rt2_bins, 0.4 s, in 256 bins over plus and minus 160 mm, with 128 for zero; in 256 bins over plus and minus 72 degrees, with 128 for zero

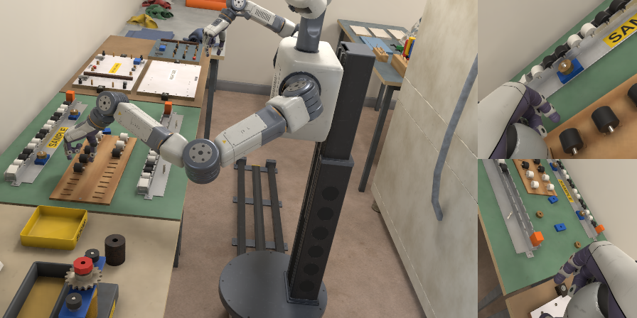R 355 -440 225, 0 0 -100, 77 64 0, 25, tips 15 19 124, 15 75 125, 6 43 74, -10 40 66, -21 39 59. L 709 221 52, 0 0 -100, -100 0 0, 33, tips 15 -14 124, 15 -79 126, 6 -44 74, -10 -40 66, -21 -39 59. Base. Camera 301 1512 813, -5 -88 -48, -99 -1 12

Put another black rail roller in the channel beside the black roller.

0 128 128 128 128 128 128 190 128 128 128 128 128 128 128 128 128 128 128 128 128 128 128 131 131 125 128 129 128 169 128 128 128 128 128 128 128 128 128 128 128 128 128 128 128 128 128 128
